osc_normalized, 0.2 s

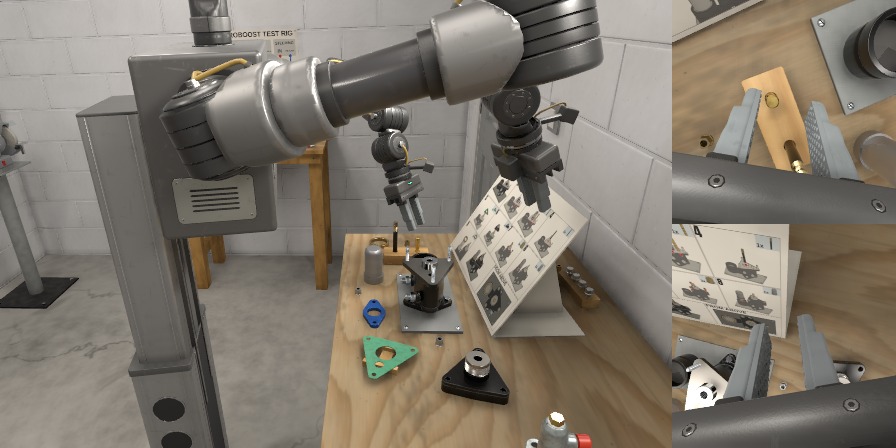R 590 -118 314, 41 11 -91, 26 -97 0, 23. L 480 255 116, 28 -28 -92, -71 -71 0, 36. Base. Camera 155 -852 630, 9 91 -41, 99 -12 -3

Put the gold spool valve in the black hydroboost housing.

[0.000, 0.000, 0.000, 0.000, 0.000, 0.000, 0.59, 0.005, 0.038, -0.018, 0.003, 0.010, -0.001, 0.34, 0.000, 0.000, 0.000]
